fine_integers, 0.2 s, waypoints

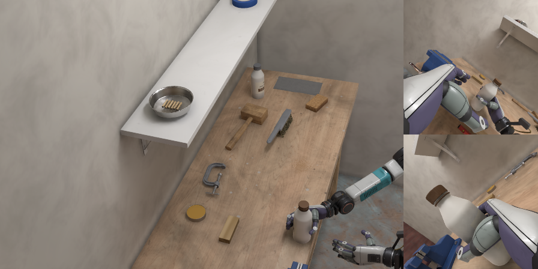R 524 -294 82, 78 62 -5, 62 -78 3, 75, tips 15 2 122, 21 92 122, 4 92 123, -12 93 119, -28 96 101. L 436 -116 168, -4 -96 -28, -100 5 -4, 93, tips 15 10 122, 22 -104 119, 4 -105 123, -13 -106 119, -28 -101 98. Camera 1259 799 1661, -25 -72 -64, -92 40 -8
52399,-29360,8193,-18869,-6944,-18138,7523,1505,202,12220,2102,9216,12219,439,9235,12301,-1221,9252,11938,-2835,9623,10129,43598,-11645,16814,13605,-14703,10589,9310,1452,974,12165,2156,-10366,11898,426,-10540,12297,-1283,-10578,11945,-2819,-10145,9845

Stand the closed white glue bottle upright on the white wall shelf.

52389,-29361,8198,-18867,-6947,-18140,6861,1506,544,12220,2102,8832,12314,439,8749,12301,-1221,8763,11938,-2835,9319,10281,43592,-11644,16815,13606,-14704,10588,9310,1494,933,12148,2152,-10399,11859,433,-10476,12256,-1277,-10512,11964,-2824,-10092,9854
